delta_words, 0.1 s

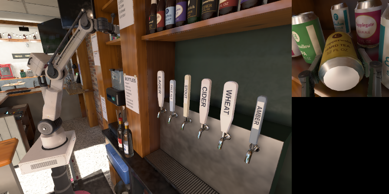R -190 -198 1247, 38 9 92, 92 1 -38, 65. Base. Camera 782, -1 28 96, 100 4 0

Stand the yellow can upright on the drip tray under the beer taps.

R left 15 up 3 near 24 cw 3 close 8
